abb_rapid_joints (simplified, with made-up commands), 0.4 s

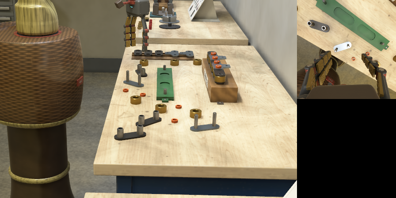R joints -12 1 31 121 -1 27 -35, 412 80 166, 0 -1 -100, 74 -67 1, 89. Torso joints 328. Base. Camera 891 -1743 623, -22 92 -34, 97 23 1
MoveAbsJ [-11.9,1.1,30.7,120.5,-0.7,27.4,-35.3], v10, fine, tool0;
g_MoveTo 88.9;
Set_torso [328.0];
Set_base [0.0,0.0,0.0];

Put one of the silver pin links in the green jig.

MoveAbsJ [-13.1,6.7,37.1,119.8,1.0,15.6,-50.4], v200, fine, tool0;
Set_base [-0.1,0.2,0.0];
